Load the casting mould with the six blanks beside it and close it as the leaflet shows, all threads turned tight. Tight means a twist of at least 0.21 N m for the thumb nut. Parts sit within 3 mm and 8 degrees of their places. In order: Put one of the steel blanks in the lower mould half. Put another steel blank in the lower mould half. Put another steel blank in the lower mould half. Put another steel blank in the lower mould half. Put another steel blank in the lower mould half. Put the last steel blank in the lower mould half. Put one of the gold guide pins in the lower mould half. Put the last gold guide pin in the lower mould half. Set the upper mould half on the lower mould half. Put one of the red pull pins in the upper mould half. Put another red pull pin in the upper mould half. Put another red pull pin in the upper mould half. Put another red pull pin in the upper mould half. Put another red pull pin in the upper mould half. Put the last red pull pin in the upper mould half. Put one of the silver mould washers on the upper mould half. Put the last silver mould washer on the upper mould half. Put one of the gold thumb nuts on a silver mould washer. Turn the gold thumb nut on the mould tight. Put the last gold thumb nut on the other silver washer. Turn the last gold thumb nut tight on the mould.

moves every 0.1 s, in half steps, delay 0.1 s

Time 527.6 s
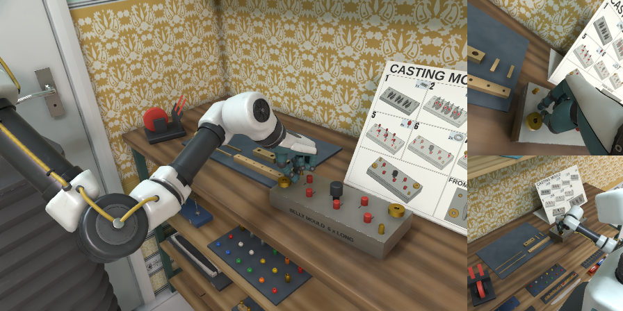C529 R524618427503600501589497546000t510540620i520557627m506544570r490541562l479540556e444590361

Rt505476503i498515500r500500502
Rt507474504i498510499r500500502l500500502
Rt508473505i498507499r500500502
Rt509470505i498505498r500500502l500500502
Rt510469505i499504496
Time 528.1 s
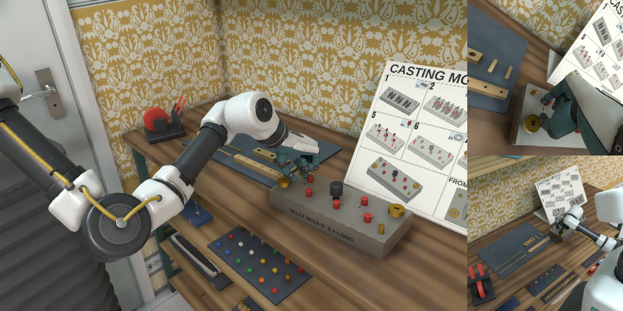C529 R525618427503600501589496546007t511535620i517570629m506544574r490541565l478539558e445590361

Rt512469504i499505494r500499501l501500501
R484502497499502502500t513468504i498505495
R484502497t515468504i497505497
Rt516467503i496504499
Rt517466503i496504501
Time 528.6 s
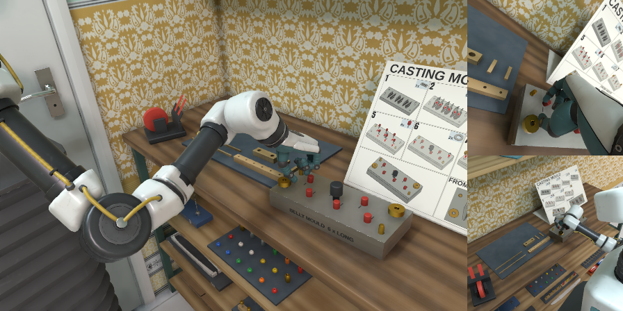C529 R525617427504600501589496546009t512534621i517572622m506544574r490540566l479539559e445590361

Rt519465502i496503502
Rt520464502i496504503
Rt522464501i496506503
Rt523464500
Rt523465499i495509502
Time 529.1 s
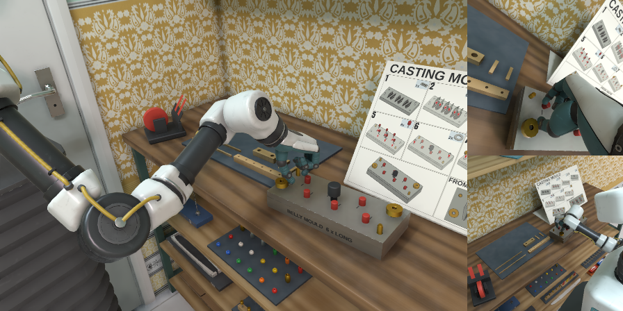C529 R525617428504600502588496547014t510528623i516569624m506544574r490540566l479539559e445590361

Rt522466498i497505501
Rt519466497i500499500
R481506507499496504500i501495500
R481508507499464504500t516469497
R482508503501434502500t515471497i501497500
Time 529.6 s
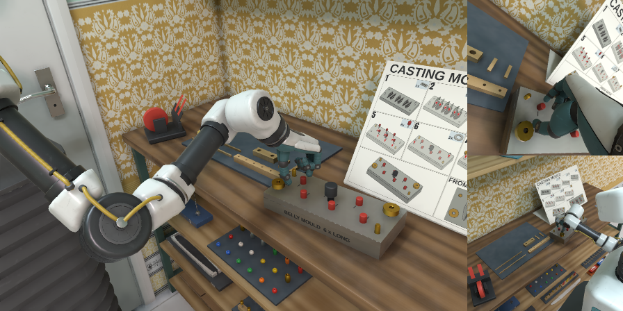C529 R526617426504600500588497548024t517521625i514575626m507544574r490540566l479539559e445590361

R484508497501420502500t513473497
R487506496499418502500t509475498
R491504495499420502500t506478498
R499496498502420501500t497502500i500499500
R500496500502418501500t488521502
